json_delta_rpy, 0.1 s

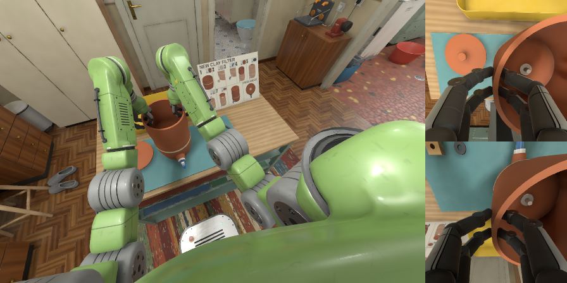R 586 -81 274, 15 0 -99, -1 100 0, 2, tips 19 -11 146, 18 7 146, -18 6 146, -18 -11 146. L 586 90 275, 16 0 -99, 0 -100 0, 2, tips 18 8 146, 18 -10 147, -18 -10 146, -18 8 146. Base. Camera 99 -26 763, 50 -20 -84, -38 -93 0

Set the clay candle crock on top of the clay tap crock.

{"right": {"position": {"x": 0.2, "y": 0.6, "z": 0.6}, "grip": 0.03, "thumb": {"thumb_x": -0.1, "thumb_y": -2.2, "thumb_z": 0.3}, "index": {"index_x": 0.0, "index_y": 2.1, "index_z": 0.3}, "middle": {"middle_x": 0.0, "middle_y": 2.0, "middle_z": 0.4}, "ring": {"ring_x": 0.0, "ring_y": -1.2, "ring_z": 0.4}}, "left": {"grip": 0.03, "thumb": {"thumb_x": 0.0, "thumb_y": 2.2, "thumb_z": 0.4}, "index": {"index_x": 0.0, "index_y": -1.0, "index_z": 0.5}, "middle": {"middle_x": 0.0, "middle_y": -1.1, "middle_z": 0.4}, "ring": {"ring_x": 0.0, "ring_y": 1.2, "ring_z": 0.4}}}
